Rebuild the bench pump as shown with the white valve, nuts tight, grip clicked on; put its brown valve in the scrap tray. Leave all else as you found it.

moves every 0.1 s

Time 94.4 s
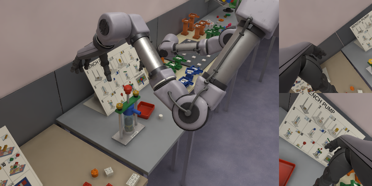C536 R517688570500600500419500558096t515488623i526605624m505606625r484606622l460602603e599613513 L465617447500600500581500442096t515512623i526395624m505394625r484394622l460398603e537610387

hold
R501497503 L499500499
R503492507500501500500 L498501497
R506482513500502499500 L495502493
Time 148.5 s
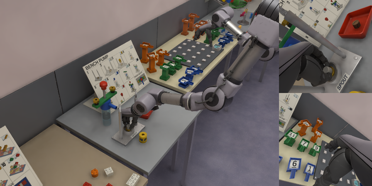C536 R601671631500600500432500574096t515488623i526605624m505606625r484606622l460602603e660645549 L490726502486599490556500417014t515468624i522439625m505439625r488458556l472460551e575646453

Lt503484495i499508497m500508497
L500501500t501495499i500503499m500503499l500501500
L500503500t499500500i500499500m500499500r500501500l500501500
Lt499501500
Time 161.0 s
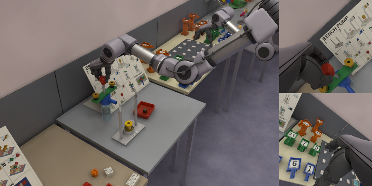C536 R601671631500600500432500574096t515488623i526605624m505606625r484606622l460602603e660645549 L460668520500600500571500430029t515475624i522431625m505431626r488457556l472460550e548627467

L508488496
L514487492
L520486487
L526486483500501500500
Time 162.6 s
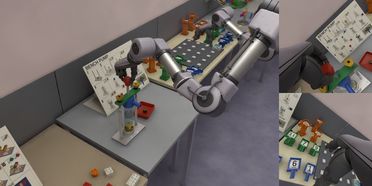C536 R601671631500600500432500574096t515488623i526605624m505606625r484606622l460602603e660645549 L490657501500600500569500428029t515475624i522431625m505431626r488457556l472460550e559630424

hold
hold
hold
L500499500
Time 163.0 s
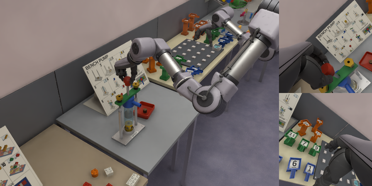C536 R601671631500600500432500574096t515488623i526605624m505606625r484606622l460602603e660645549 L490657501500600500569500428029t515475624i522431625m505431626r488457556l472460550e559630424

L500500499501500501500
L500501499
hold
L499501501
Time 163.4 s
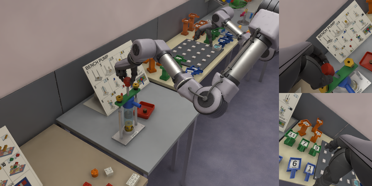C536 R601671631500600500432500574096t515488623i526605624m505606625r484606622l460602603e660645549 L490658501499600501569502428029t515475624i522431625m505431626r488457556l472460550e560630423

L499502501
L500502500
L500501500
L500500500
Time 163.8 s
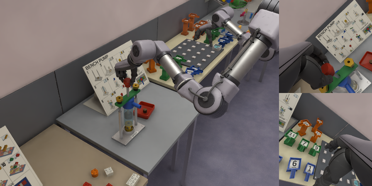C536 R601671631500600500432500574096t515488623i526605624m505606625r484606622l460602603e660645549 L490659501499600501569502428029t515475624i522431625m505431626r488457556l472460550e560631424

hold
hold
hold
L499502500
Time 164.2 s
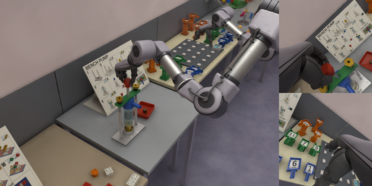C536 R601671631500600500432500574096t515488623i526605624m505606625r484606622l460602603e660645549 L490659501499600501569502428029t515475624i522431625m505431626r488457556l472460550e560631424

L500505499
L500506499
L500505500
L499503501
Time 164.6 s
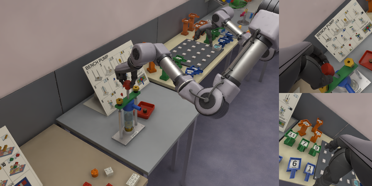C536 R601671631500600500432500574096t515488623i526605624m505606625r484606622l460602603e660645549 L490662501499600501569501428029t515475624i522431625m505431626r488457556l472460550e562632424

L499500500
hold
hold
hold
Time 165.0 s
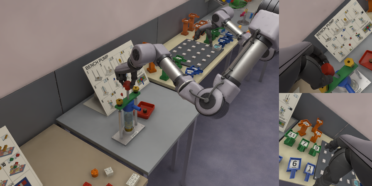C536 R601671631500600500432500574096t515488623i526605624m505606625r484606622l460602603e660645549 L490663501499600501569502428029t515475624i522431625m505431626r488457556l472460550e562632424

L500501500
L500503500
L500507500
L500509500
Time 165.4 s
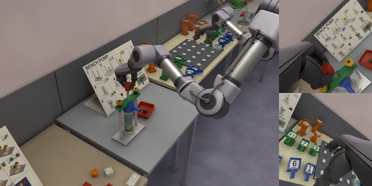C536 R601671631500600500432500574096t515488623i526605624m505606625r484606622l460602603e660645549 L490665501499600501569502428029t515475624i522431625m505431626r488457556l472460550e563633425

L500508500
L499504501
L499501500
hold
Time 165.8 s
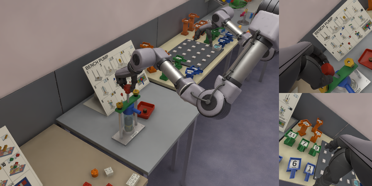C536 R601671631500600500432500574096t515488623i526605624m505606625r484606622l460602603e660645549 L490668501499600501569502428029t515475624i522431625m505431626r488457556l472460550e564634426

hold
hold
L500502501t503470490i499515496m500517493
L500504500t501489498i500505499m500506498
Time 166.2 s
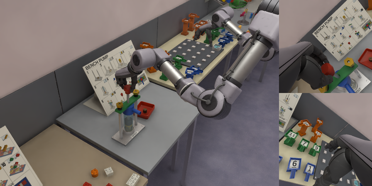C536 R601671631500600500432500574096t515488623i526605624m505606625r484606622l460602603e660645549 L490668501499600501569502428029t515476624i522431625m505431626r488457556l472460550e564634426

L500503500t500501500i500499500m500499500
hold
Li500499500m500499500
Lt500500499i500499500
L500500500t500502500i500497500m500498500
L500496500t500507500i501493500m500494500r500501503l500501503
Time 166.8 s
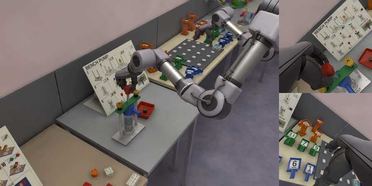C536 R601671631500600500432500574096t515488623i526605624m505606625r484606622l460602603e660645549 L490669501499600501569502428035t515478624i523428625m505429626r488457556l472460550e564635426

L500491500t500509500i501490500m500490499r500502506l501502505
L497487499500499499500t500507500m500492499r500503507l501503506
L494485498500496499500t500503500i500496500m500497499r500501506l500502505
L488488495500492498500i500501500r500500505l500500504
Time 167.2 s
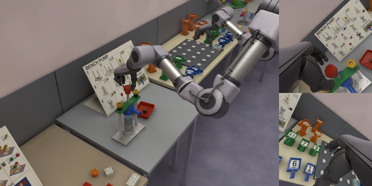C536 R601671631500600500432500574096t515488623i526605624m505606625r484606622l460602603e660645549 L488664500499600501571501430052t515486624i524419625m505420625r489460563l473463556e562632425

L483494492500488497500m500501500r500500503l500500503
L477502490499484496500
L472511489499482496500
L470521490499482496500
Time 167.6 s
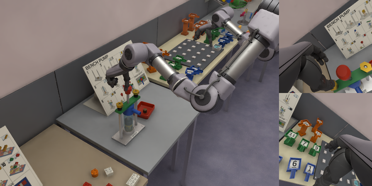C536 R601671631500600500432500574096t515488623i526605624m505606625r484606622l460602603e660645549 L479664496505600501585496447051t515486624i523420625m505421625r489460566l473463559e558632431

L469529490499482496500
L473533492499484497500
L478535494499487498500
L487529497499492499500
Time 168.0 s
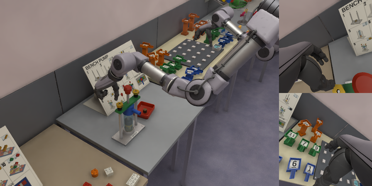C536 R601671631500600500432500574096t515488623i526605624m505606625r484606622l460602603e660645549 L467677493511599502594491468050t515486624i523420625m505421625r489460566l473463559e556634443

L494521499500496500500
L499511500500498501500
hold
L500501500
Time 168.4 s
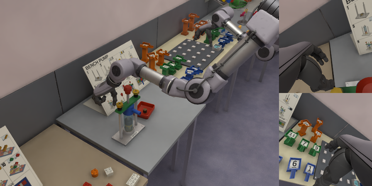C536 R601671631500600500432500574096t515488623i526605624m505606625r484606622l460602603e660645549 L466683492511599502596490472050t515486624i523420625m505421625r489460566l473463559e557635446

hold
hold
L507500504
L517500509t501500500
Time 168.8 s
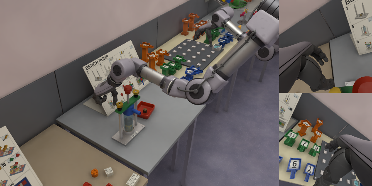C536 R600671631500600500432500574096t515488623i526605624m505606625r484606622l460602603e660645549 L467683493510599502596491472047t514483624i523420625m505421625r489460566l473463559e557635446

L523501508
L524503502
L519503491t499508501
L513502482t497509501
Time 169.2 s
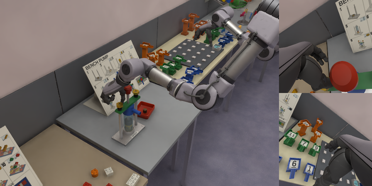C536 R601671631500600500432500574096t515488623i526605624m505606625r484606622l460602603e660645549 L476683494510599502596491473047t519483624i523420625m505421625r489460566l473463559e563638442

L502501478t496508501
L492501479
L484500487t495500500
L480499496t496497499
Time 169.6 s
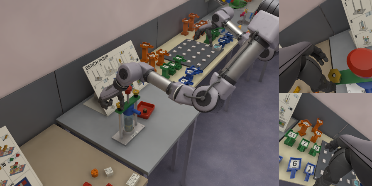C536 R601671631500600500432500574096t515488623i526605624m505606625r484606622l460602603e660645549 L473684487511599502596490473057t514493625i523420625m505421625r489460566l473463559e561636435

L483499507t498495499
L488499515t500493499
L497500520t503492500
L506500522t507492500
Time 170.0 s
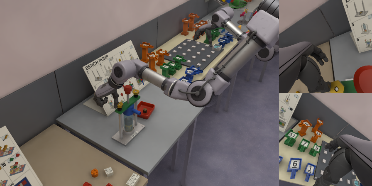C536 R600671630500600500432500574096t515488623i526605624m505606625r484606622l460602603e660645549 L468683491510599501596491472048t506484623i523420625m505421625r489460566l473463559e558635443

L516500518t511496501
L523502509t511503501
L521504494t507507501
L515503484t503508501
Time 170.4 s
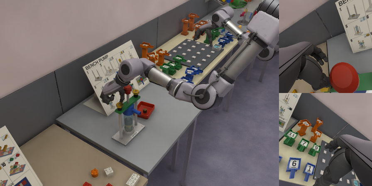C536 R601671631500600500432500574096t515488623i526605624m505606625r484606622l460602603e660645549 L475683494510599502596491472044t521480624i523420625m505421625r489460566l473463559e562638443

L505502479t499509501
L495501479t495508501
L486500483
L481500492t494498500
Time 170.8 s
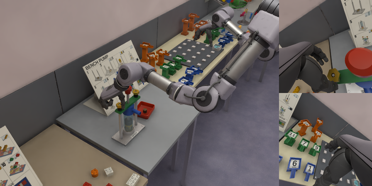C536 R601671631500600500432500574096t515488623i526605624m505606625r484606622l460602603e660645549 L473684486511599502596490473058t518494625i523420625m505421625r489460566l473463559e562636435

L482499504t494494500
L486499515t496491500
L495499520t500489500
L504500523t505489500
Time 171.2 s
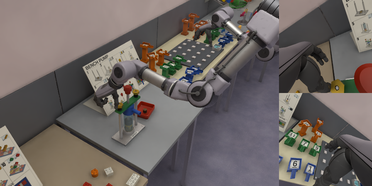C536 R600671630500600500432500574096t515488623i526605624m505606625r484606622l460602603e660645549 L468684491510599501596491472050t505486624i523420625m505421625r489460566l473463559e558635443

L513500520t510491500
L521502512t511500501
L522504497t508505501
L517504486t505508501
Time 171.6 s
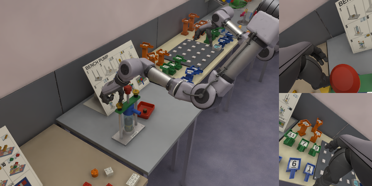C536 R601671631500600500432500574096t515488623i526605624m505606625r484606622l460602603e660645549 L475684495510599502596491472041t520477624i523420625m505421625r489460566l473463559e562638443

L508503480t501510501
L498502477t497510501
L488501481t495508501
L481500489t491500500
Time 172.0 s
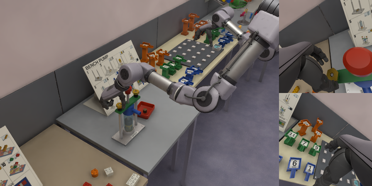C536 R601671631500600500432500574096t515488623i526605624m505606625r484606622l460602603e660645549 L473684487511599502596490473059t520495625i523420625m505421625r489460566l473463559e562636436

L481498502t493495500
L485498512t495491499
L493499519t499489500
L501499523t504489500
